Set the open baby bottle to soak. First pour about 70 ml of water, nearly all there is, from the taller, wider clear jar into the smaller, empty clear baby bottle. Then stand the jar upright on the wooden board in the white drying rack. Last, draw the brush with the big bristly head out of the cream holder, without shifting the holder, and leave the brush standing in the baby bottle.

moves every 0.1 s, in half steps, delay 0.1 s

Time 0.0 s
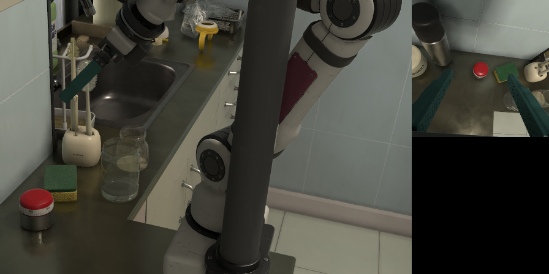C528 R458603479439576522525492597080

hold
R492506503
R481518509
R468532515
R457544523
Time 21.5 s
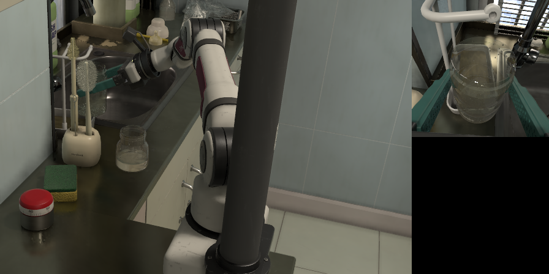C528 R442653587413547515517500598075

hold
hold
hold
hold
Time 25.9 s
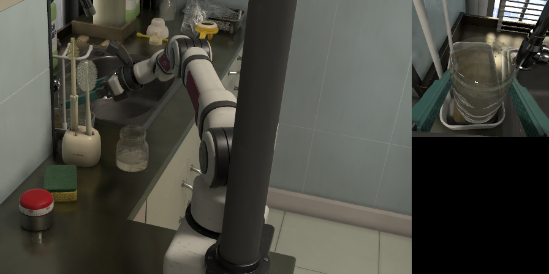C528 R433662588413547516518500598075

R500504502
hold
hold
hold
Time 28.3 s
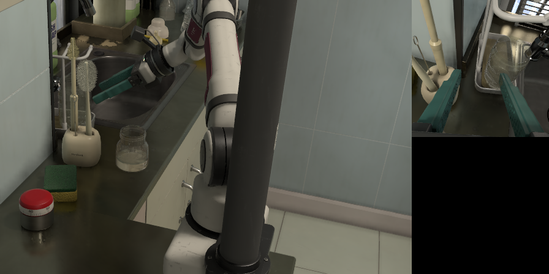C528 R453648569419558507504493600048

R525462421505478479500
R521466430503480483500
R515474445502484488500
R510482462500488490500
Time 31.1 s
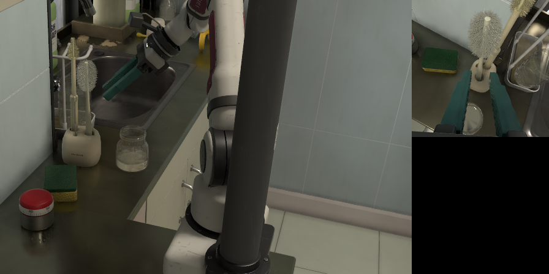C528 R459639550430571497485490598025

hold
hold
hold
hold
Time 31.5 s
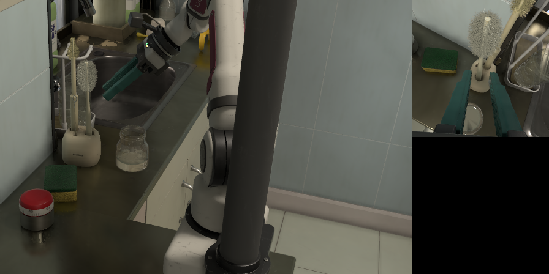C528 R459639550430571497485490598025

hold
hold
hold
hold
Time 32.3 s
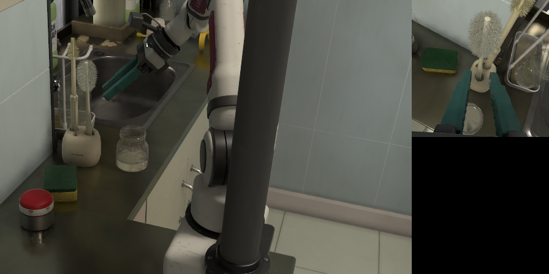C528 R459639550430571497485490598025

hold
hold
hold
hold
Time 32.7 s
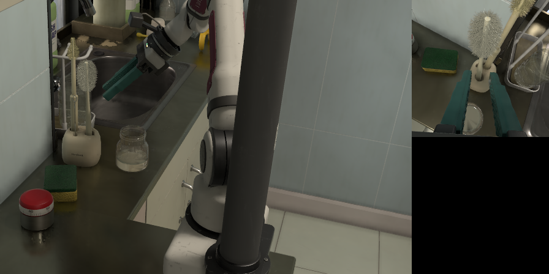C528 R459639550430571497485490598025

hold
hold
hold
hold
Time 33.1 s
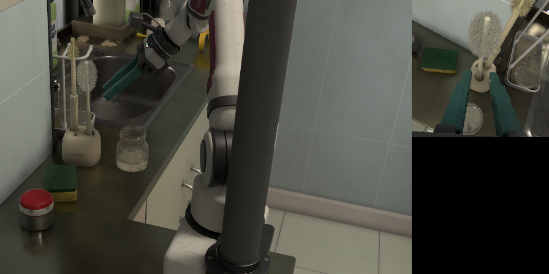C528 R459639550430571497485490598025

hold
hold
hold
hold
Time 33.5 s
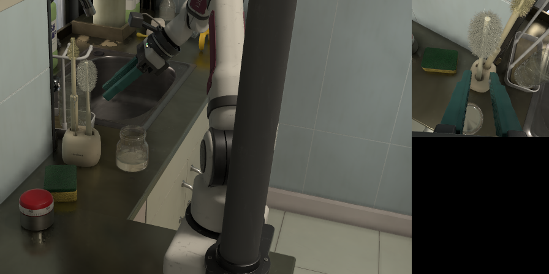C528 R459639550430571497485490598025

hold
hold
hold
hold
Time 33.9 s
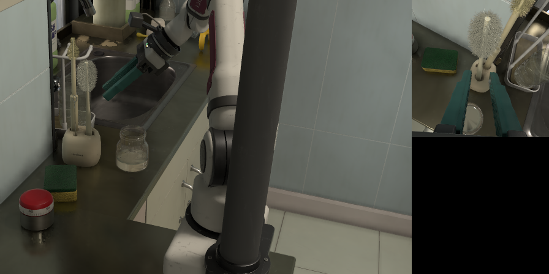C528 R459639550430571497485490598025

hold
hold
hold
hold
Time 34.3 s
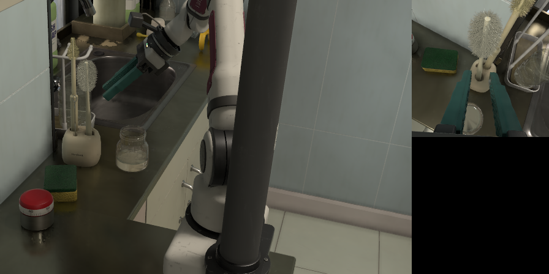C528 R459639550430571497485490598025

hold
hold
hold
hold
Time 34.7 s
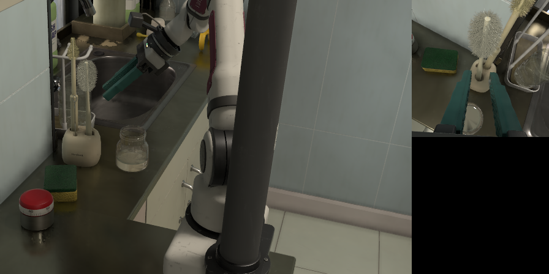C528 R459639550430571497485490598025

hold
hold
hold
hold
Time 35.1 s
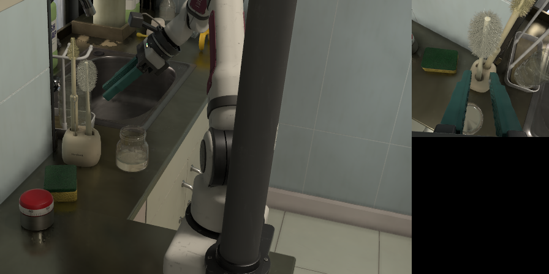C528 R459639550430571497485490598025

hold
hold
hold
hold
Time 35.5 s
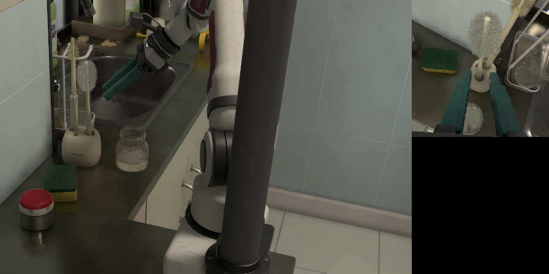C528 R459639550430571497485490598025

hold
hold
hold
hold
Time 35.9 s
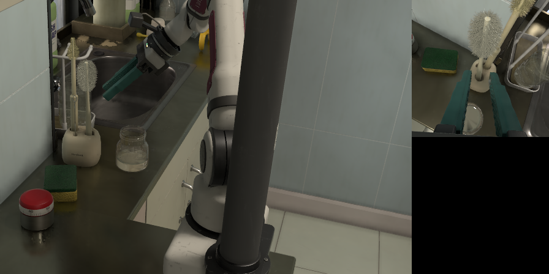C528 R459639550430571497485490598025

hold
hold
hold
hold
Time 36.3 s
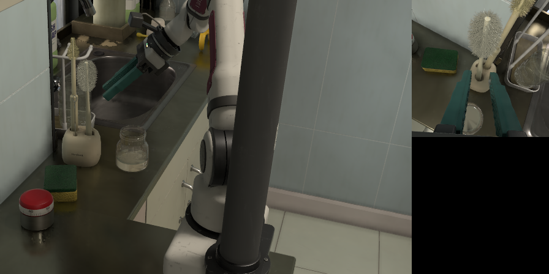C528 R459639550430571497485490598025

hold
hold
hold
hold
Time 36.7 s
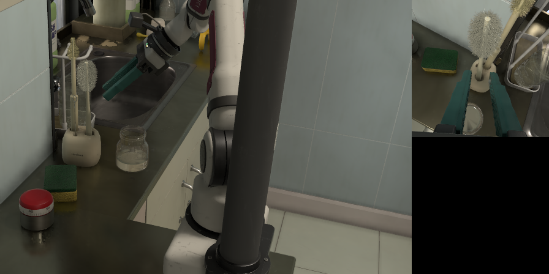C528 R459639550430571497485490598025

hold
hold
hold
hold
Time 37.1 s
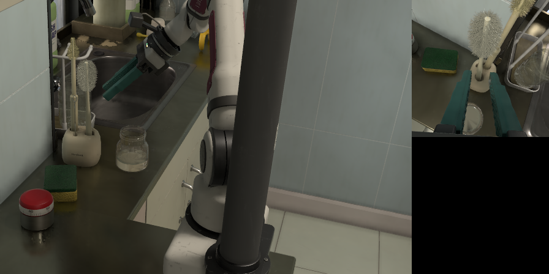C528 R459639550430571497485490598025

hold
hold
hold
hold
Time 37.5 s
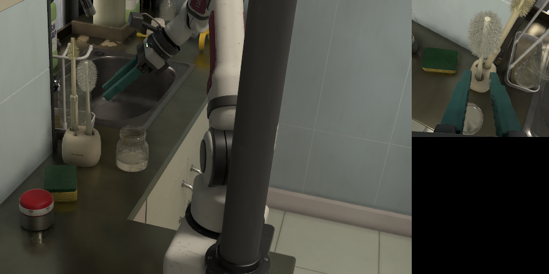C528 R459639550430571497485490598025

hold
hold
hold
hold
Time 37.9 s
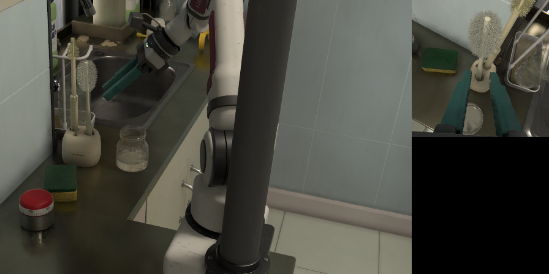C528 R459639550430571497485490598025

hold
hold
hold
hold
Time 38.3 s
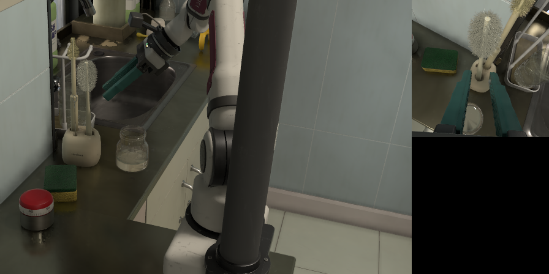C528 R459639550430571497485490598025

hold
hold
hold
R492508499
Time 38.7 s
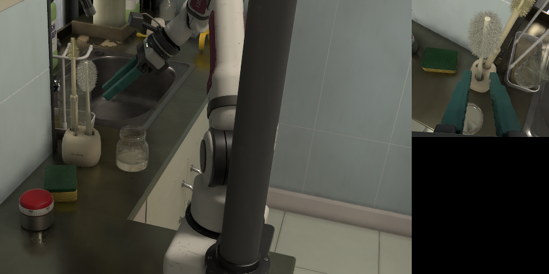C528 R459639550430571497485490598025

R484516499
R477522498
R471526499502502500500
R469530499
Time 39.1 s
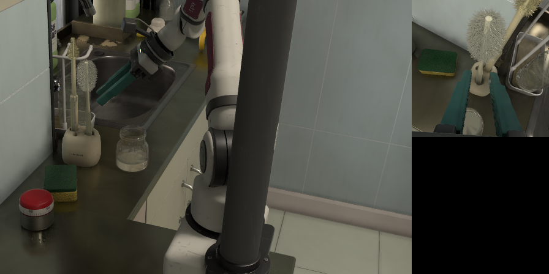C528 R455643549430571497485490598025

R469530499
R474526500
R480520499
R486514498
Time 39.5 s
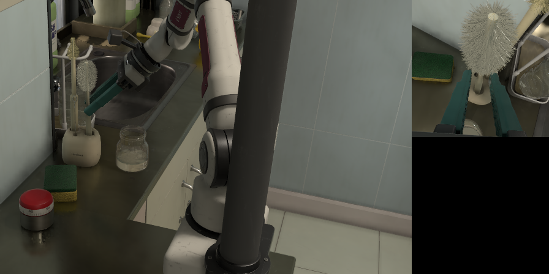C528 R449649549430571498486489598025

R490510500
R494506501
hold
hold
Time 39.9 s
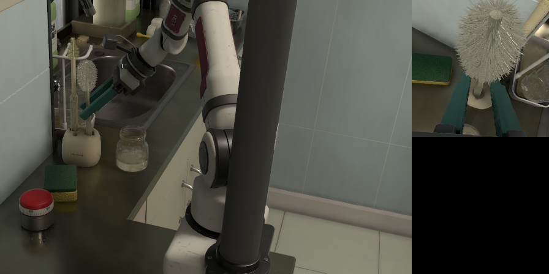C528 R447651549430571498486489598025

R500500498500500500496
hold
hold
R500500500500500500496
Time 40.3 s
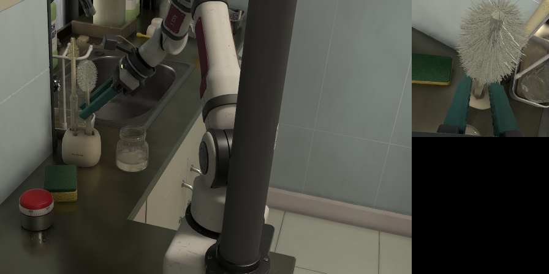C528 R447651549430571498486489598021

hold
R500500500500500500496
hold
R500500500500500500497
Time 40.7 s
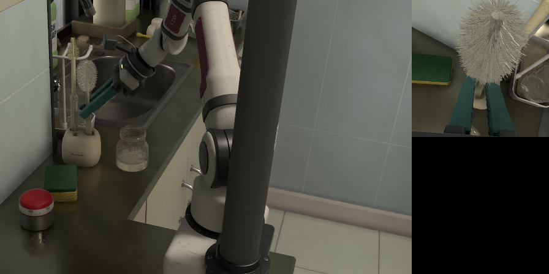C528 R447651549430571498486489598014

hold
R500500500500500500497
hold
hold
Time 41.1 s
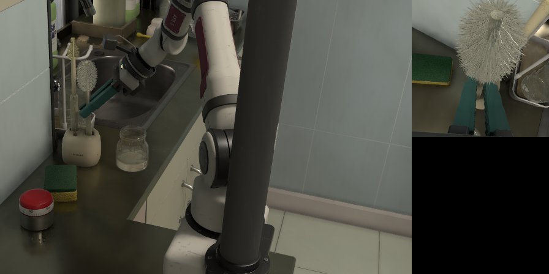C528 R447651549430571498486489598009

hold
hold
hold
hold
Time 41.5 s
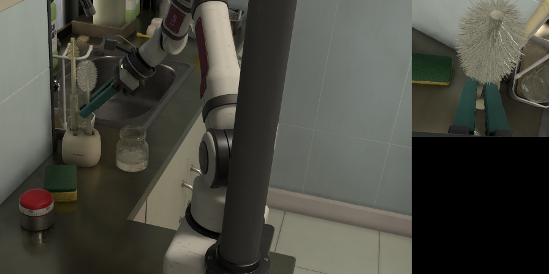C528 R447651549430571498486489598009

hold
hold
hold
hold
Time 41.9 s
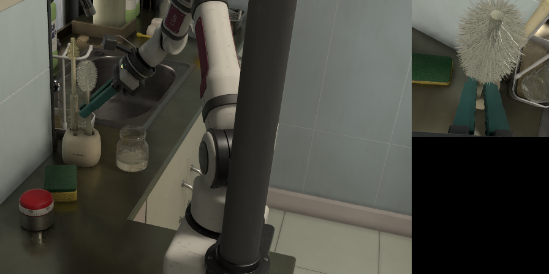C528 R447651549430571498486489598009

hold
R500492500
R500484500
R500474498
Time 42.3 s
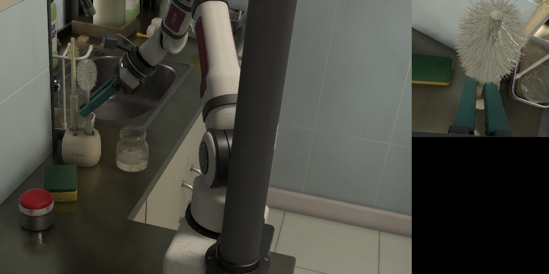C528 R447650549430571498486489598009

R500466498
R500454498
R502444498
R510442500496500499500
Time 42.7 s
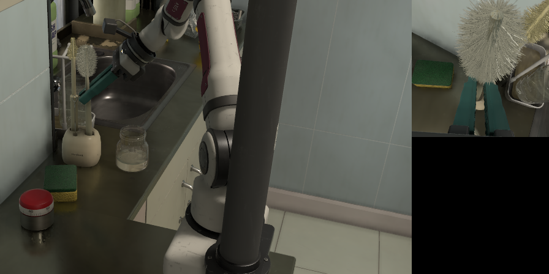C528 R447641548430571498486489598009

R521444503493502497500
R536452508489504494500
R551462514487506492500
R561476516484506490500
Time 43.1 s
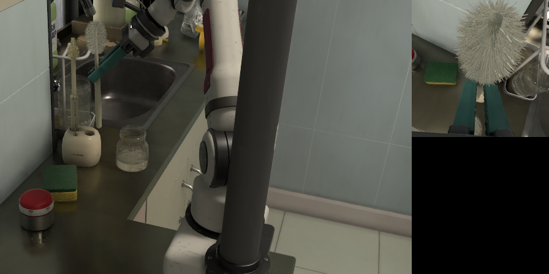C528 R455629550433574495489497599009

R564486518482506489500
R553494516484506490500
R538498512489504492500
R521502507
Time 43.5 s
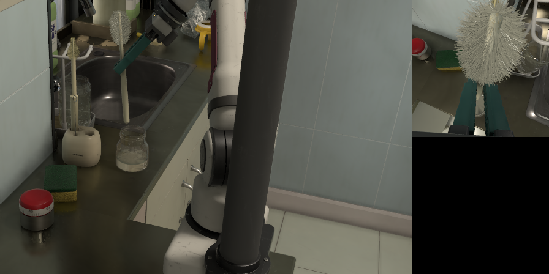C528 R467626553438578489493509599009

hold
hold
hold
hold
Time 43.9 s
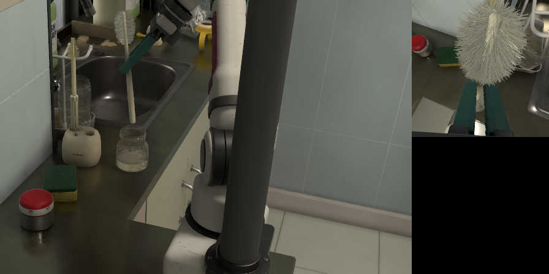C528 R468627553439578488493510599009

hold
hold
hold
hold
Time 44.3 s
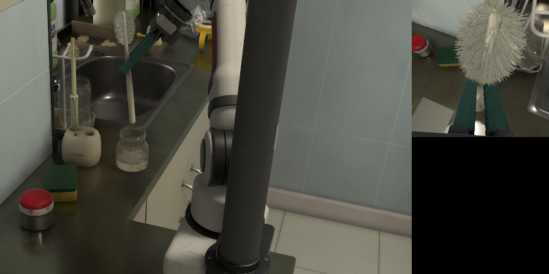C528 R468627553439578488493510599009

hold
hold
hold
hold
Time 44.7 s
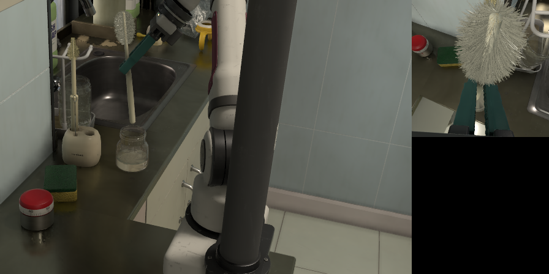C528 R467627553439578488493510599009

hold
hold
hold
hold
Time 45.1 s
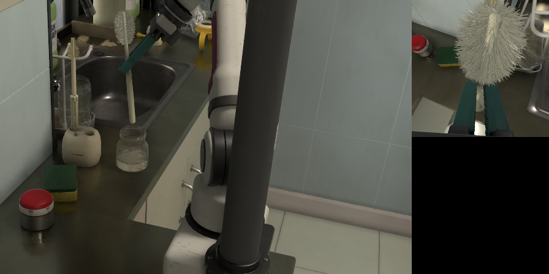C528 R467627553439578488493510599009

hold
hold
hold
hold
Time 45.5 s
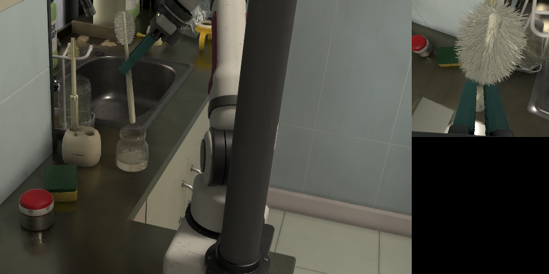C528 R467627553439578488493510599009

hold
hold
hold
hold
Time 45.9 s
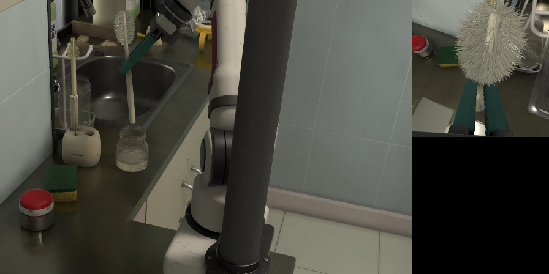C528 R467627553439578488493510599009

hold
hold
hold
hold
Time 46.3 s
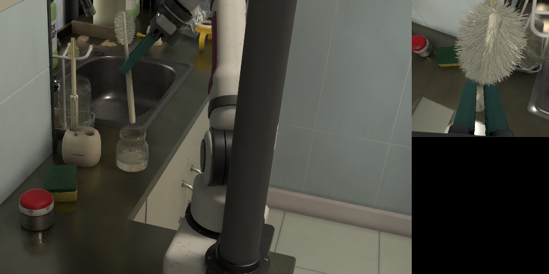C528 R467627553439578488493510599009

hold
hold
hold
hold
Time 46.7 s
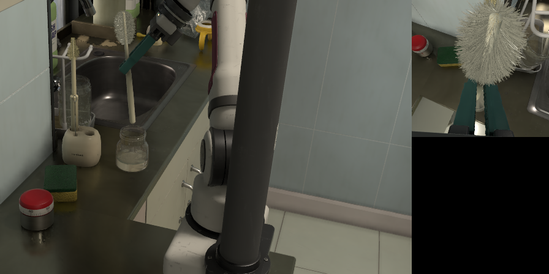C528 R467627553439578488493510599009

hold
hold
hold
hold
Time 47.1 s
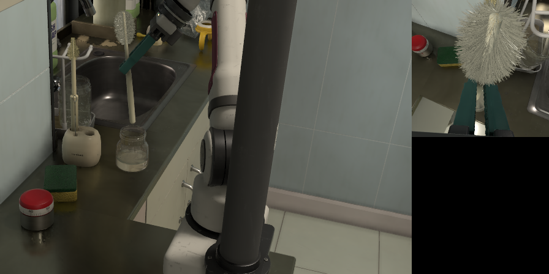C528 R467627553439578488493510599009

hold
hold
hold
hold
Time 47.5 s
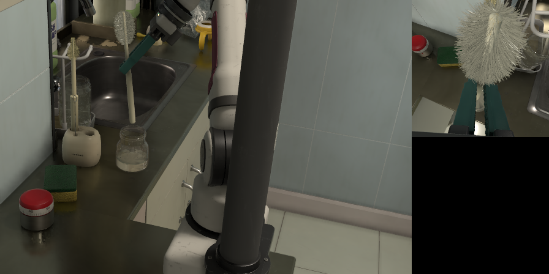C528 R467627553439578488493510599009

hold
hold
hold
hold
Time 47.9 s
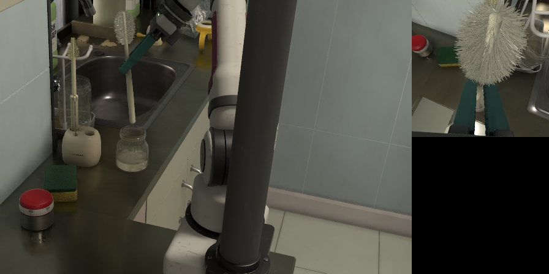C528 R467627553439578488493510599009

hold
hold
hold
hold
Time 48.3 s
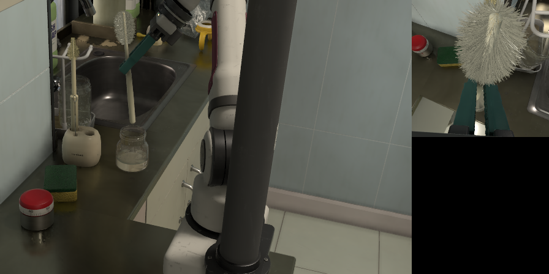C528 R467627553439578488493510599009

hold
hold
hold
hold
